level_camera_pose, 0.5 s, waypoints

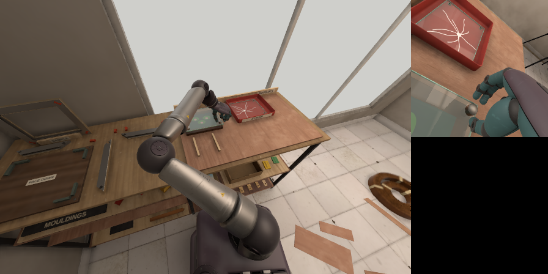R 86 530 568, 0 100 -1, 98 0 18, 28, tips 12 26 124, 24 69 125, 6 68 124, -10 42 57, -22 41 52. Base. Camera 609, 0 77 64, 100 0 0
R521632392500600499598500518028t500500500i500500500m500500500r500500500l500500500 B500500500

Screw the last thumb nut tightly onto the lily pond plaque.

R529616384501600499571500571056t503484500i500514500m500515501r500499508l500499506
